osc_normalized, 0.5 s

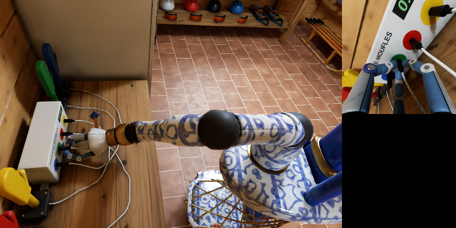R 790 80 916, 93 23 -28, -27 -6 -96, 14, tips 0 -12 144, 15 9 146, -13 7 146. Base. Camera 486 431 1608, -5 -63 -77, -99 -8 13

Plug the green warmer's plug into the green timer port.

[-0.198, -0.042, 0.158, -0.056, 0.259, -0.001, 0.46, 0.000, -0.096, 0.017, 0.068, 0.034, 0.013, -0.071, 0.044, 0.012, 0.000, 0.000, 0.000]
